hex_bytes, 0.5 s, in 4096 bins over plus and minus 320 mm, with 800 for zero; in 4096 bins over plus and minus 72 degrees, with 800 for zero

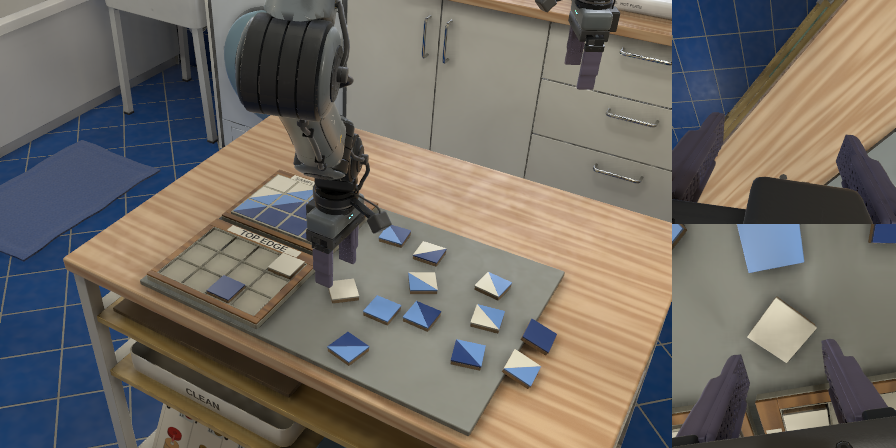R 1 786 962, 0 100 0, -54 0 -84, 60. L 442 596 1292, 0 100 0, -4 0 -100, 94. Base. Camera 849, 0 59 81, 100 0 0

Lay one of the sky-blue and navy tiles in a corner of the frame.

B4C7AF8308008088145C7800800800800800800000800800800
